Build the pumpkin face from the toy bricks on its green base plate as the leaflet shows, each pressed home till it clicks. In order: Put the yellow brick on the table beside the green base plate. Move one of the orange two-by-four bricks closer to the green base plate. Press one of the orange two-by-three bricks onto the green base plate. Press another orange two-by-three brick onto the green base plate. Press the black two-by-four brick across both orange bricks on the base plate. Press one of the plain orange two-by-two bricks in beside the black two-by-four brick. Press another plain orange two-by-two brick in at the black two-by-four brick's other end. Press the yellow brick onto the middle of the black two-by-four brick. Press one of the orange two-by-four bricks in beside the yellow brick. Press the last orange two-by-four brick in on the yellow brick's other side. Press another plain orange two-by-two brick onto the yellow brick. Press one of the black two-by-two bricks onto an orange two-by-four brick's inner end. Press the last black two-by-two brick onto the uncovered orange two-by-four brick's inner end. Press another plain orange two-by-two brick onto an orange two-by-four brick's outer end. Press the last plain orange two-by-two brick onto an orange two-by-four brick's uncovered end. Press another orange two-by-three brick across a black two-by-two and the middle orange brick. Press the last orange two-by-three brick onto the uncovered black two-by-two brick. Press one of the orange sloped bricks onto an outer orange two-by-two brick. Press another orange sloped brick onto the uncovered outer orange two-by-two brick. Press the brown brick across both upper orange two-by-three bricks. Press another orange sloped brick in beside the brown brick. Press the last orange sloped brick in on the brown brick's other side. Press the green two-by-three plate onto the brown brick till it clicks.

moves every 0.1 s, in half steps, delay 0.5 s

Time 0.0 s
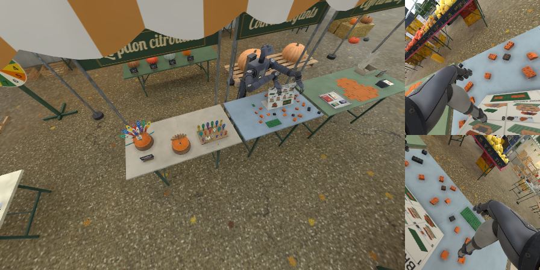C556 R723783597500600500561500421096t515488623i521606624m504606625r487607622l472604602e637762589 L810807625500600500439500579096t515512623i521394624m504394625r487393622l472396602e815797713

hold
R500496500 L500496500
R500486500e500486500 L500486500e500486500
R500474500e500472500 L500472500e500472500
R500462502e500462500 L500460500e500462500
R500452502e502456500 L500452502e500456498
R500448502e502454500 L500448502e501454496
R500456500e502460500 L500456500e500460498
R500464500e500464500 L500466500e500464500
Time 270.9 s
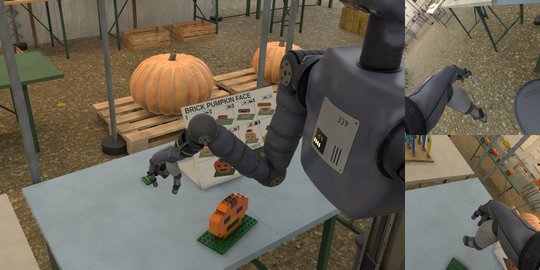C528 R471663476499600499412500547030t515516624i515577626m506544574r490540566l479539560e546665500 L562703364506600504594494533096t515512623i521394624m504394625r487393622l472396602e657630388

hold
hold
hold
hold
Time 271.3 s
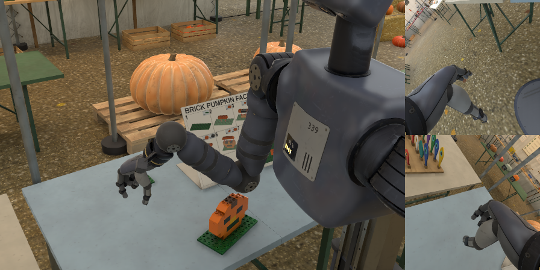C528 R456664466500600499410500543030t515516624i515577626m506544574r490540566l479539560e530665494 L551703359506600504592493538096t515512623i521394624m504394625r487393622l472396602e645630387

hold
hold
hold
Rt500498501i500504501
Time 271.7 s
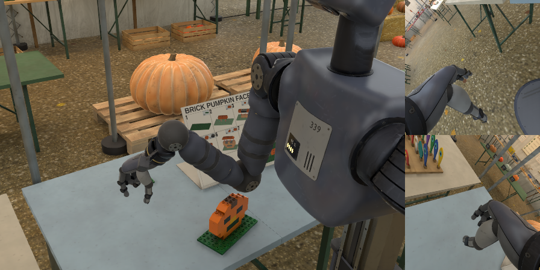C528 R457663467499600499410500543030t515516624i515577626m506544574r490540566l479539560e530665494 L552703359505600504593494537096t515512623i521394624m504394625r487393622l472396602e646630387

Rt500490501i500513501
Rt500480500i500521499
Rt500477498i500522497
Rt500482497i500515497
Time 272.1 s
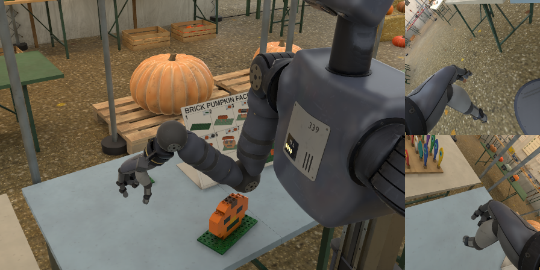C528 R457663467499600499410500543030t515516624i515577626m506544574r490540566l479539560e530665494 L552703359505600504593494537096t515512623i521394624m504394625r487393622l472396602e646630387

hold
Rt500496499
Ri501501500
hold
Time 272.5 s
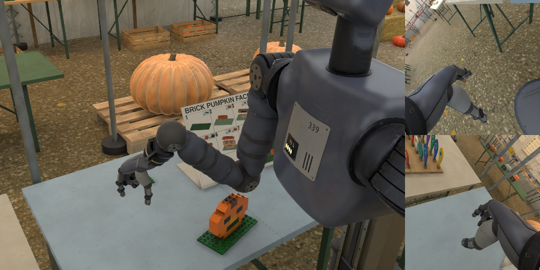C528 R456663467499600499410500543047t515506625i515590626m506544574r490540566l479539560e530665494 L552703359505600504593494537096t515512623i521394624m504394625r487393622l472396602e646630387

hold
hold
R498514531500506500500t500509502i499497501
R499530564500514500500t500516502i499488502
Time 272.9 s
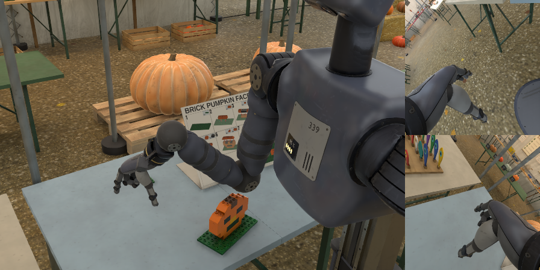C528 R457663467499600499410500543072t515488623i515606624m506544574r490540566l479539560e530665494 L552703359505600504593494537096t515512623i521394624m504394625r487393622l472396602e646630387

R499540587500532500500t501516498
R498544598500548500500t500511494i500488499
R496544597500554500500t500510488i500490492
R496542589502556501500t501510485i501488486e514502496
R496540585503556499500t500505491i501490484e503502495
R497538583501558498500t500504494i500497493e492502489
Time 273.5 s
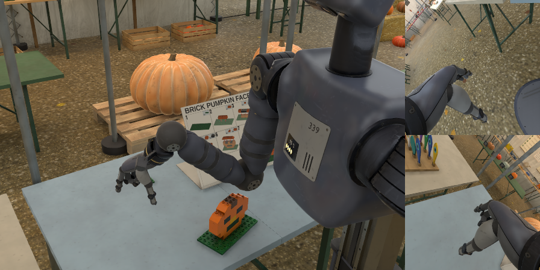C528 R456666473499600499412500547062t515496624i515601625m506544574r490540566l479539560e534665497 L552703359505600504593494537096t515512623i521394624m504394625r487393622l472396602e646630387

R498536581500558500500t500500499i500500499
R500536578502556501500t500506499i500496501m500500499r500500499l500500499
R498536577503556499500t500501499i501498497m500500501r499500500l501500500
R496536576501556498500t500505499i501495498m500500499r500500499l500500499
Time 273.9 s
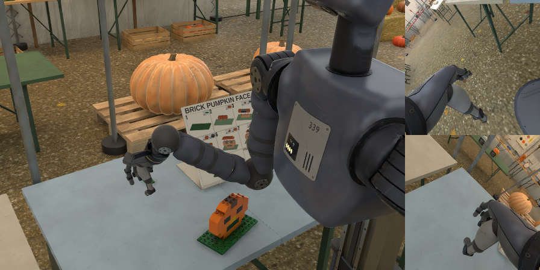C528 R456675493499600499435500576036t516512613i515583618m506544574r490540566l479539560e540665498 L552703359505600504593494537096t515512623i521394624m504394625r487393622l472396602e646630387

R496534576500556500500t500509498i501491497m500500497r500500497l500500497
R496534576500556500500t500498499i500501499m500500501r500500501l500499500e454494500
R498536577503556499500t500495500m500500502l500500501e449490506
R497536579503556499500r500500502e445488508
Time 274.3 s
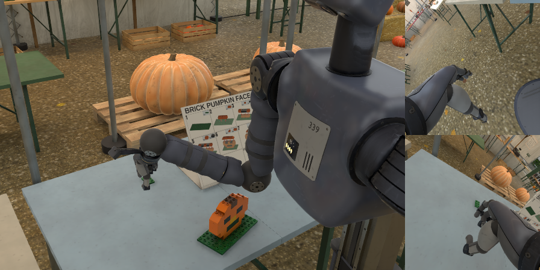C528 R455683511499600499471501596030t516516608i515578611m506544574r490540566l479539560e537666495 L552703359505600504593494537096t515512623i521394624m504394625r487393622l472396602e646630387

R498536581500556500500e440482512
R497538583500556500500
R497538588501556498500
R497542590501556498500
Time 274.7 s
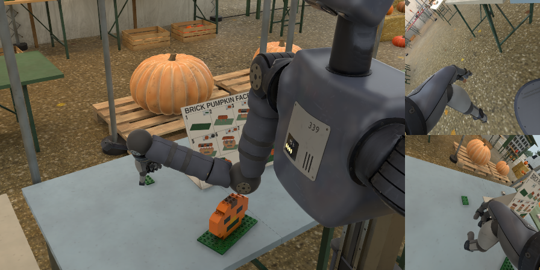C528 R454691527499600499513501599020t516523606i517571607m506544572r490540564l479539558e529665493 L552703359505600504593494537096t515512623i521394624m504394625r487393622l472396602e646630387

R498546586500552500500
R499550575500544500500
R499552547500528500500
R499548522502514501500
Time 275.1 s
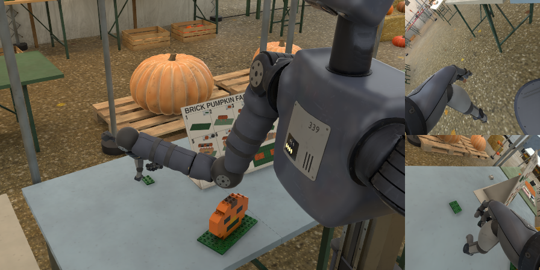C528 R454699545499600500552501585029t516516607i516577607m506544574r490540566l478539559e516661496 L552703359505600504593494537096t515512623i521394624m504394625r487393622l472396602e646630387

R502532505
R503510499500502500500
R501500498
hold
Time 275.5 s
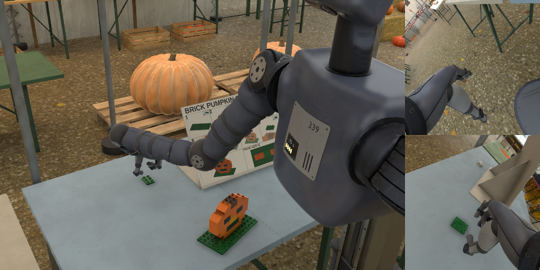C528 R453710564500600500582500558029t516516607i516577607m506544574r490540566l478539559e498649507 L552703359505600504593494537096t515512623i521394624m504394625r487393622l472396602e646630387

R500502500t500504500i500496501
R496514495t501505499
R494526490i501495500
R495524493t501503500i501495500
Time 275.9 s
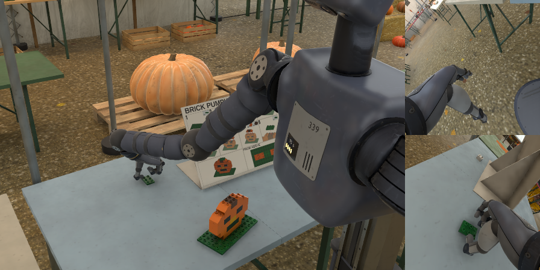C528 R453716565500600500584500554029t516516607i516577607m506544574r490540566l478539559e496648508 L552703359505600504593494537096t515512623i521394624m504394625r487393622l472396602e646630387

R499518497t500502500i501495499
Rt500502500i500495500
Rt500502500i500495500
Rt500504500i500496501
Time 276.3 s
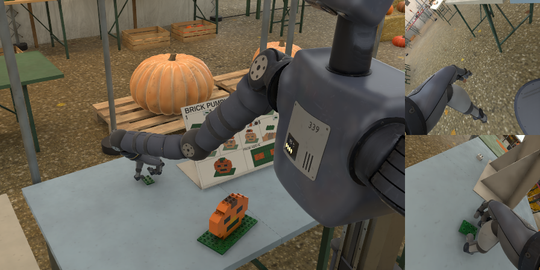C528 R452717565500600500584500554025t516519607i516574608m506544574r490540566l478539559e496647508 L552703359505600504593494537096t515512623i521394624m504394625r487393622l472396602e646630387

Rt500502499i500498499
Rt500508497i501492496m500500497r500500498l501500498
Rt501514495i502487493r500500497
Rt502516495i503485493m500500497r500500497l501500497
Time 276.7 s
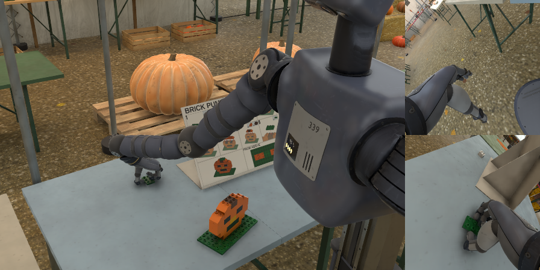C528 R452720564500600500584500554019t517523606i517568607m506544574r490540566l478539559e494646508 L552703359505600504593494537096t515512623i521394624m504394625r487393622l472396602e646630387

Rt502517494i503483492m500500497r500500497
R500494500m500500497r500500497l501500498
R500482500m500500497r500500497l500500498
R500466500500496500500t501517492m500500497r500500497l500500498
R500454496500490500500
